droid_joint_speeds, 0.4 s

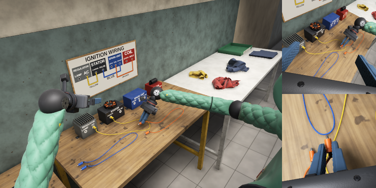R joints 60 35 -59 82 -83 74 -55, 889 -100 70, -2 66 -75, 100 3 0, 13. L joints 51 51 -19 118 -98 71 -2, 758 269 436, 60 -66 -46, -75 -66 -3, 110. Torso joints 676. Camera 35 482 830, 72 -50 -47, -59 -80 -6

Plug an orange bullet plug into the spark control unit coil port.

[0.01, 0.13, 0.03, 0.06, -0.25, -0.30, 0.61, 1.00, 0.00, 0.00, 0.00, 0.00, 0.00, 0.00, 0.00, 0.00, 0.000]
